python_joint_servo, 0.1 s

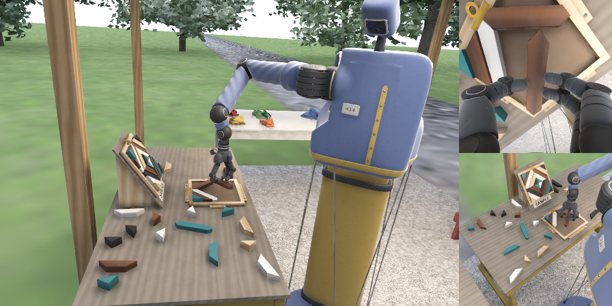R joints 89 127 -123 134 -64 -23 -74, 138 -623 921, 0 0 -100, -97 24 0, 25, tips 0 -24 159, 15 24 160, -15 24 160. Torso joints 874. Base. Camera 1479 119 1659, -83 -44 -35, -49 87 6
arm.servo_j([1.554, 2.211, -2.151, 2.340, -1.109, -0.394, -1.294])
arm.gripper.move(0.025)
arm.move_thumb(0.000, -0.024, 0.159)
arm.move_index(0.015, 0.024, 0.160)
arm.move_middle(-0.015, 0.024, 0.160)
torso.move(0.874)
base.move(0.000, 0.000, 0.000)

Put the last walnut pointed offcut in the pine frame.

arm.servo_j([1.508, 2.319, -2.136, 2.341, -1.072, -0.387, -1.472])
arm.gripper.move(0.011)
arm.move_thumb(0.000, -0.016, 0.155)
arm.move_index(0.015, 0.017, 0.158)
arm.move_middle(-0.015, 0.017, 0.157)
torso.move(0.869)
